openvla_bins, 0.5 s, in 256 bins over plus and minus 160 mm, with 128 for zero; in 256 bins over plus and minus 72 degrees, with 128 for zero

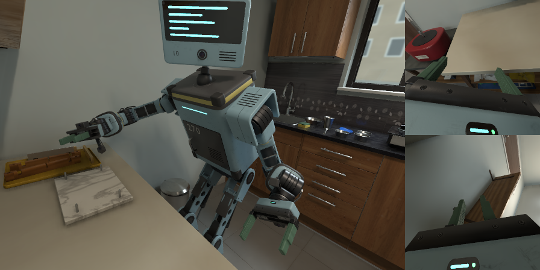R -447 18 649, 2 24 -97, 98 -18 -2, 34. L 156 277 505, -59 58 -57, -61 14 78, 110. Base. Camera 1300, 7 -95 -31

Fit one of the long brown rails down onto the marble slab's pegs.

81 139 181 143 88 197 79 128 128 128 128 128 128 255 128 128 128
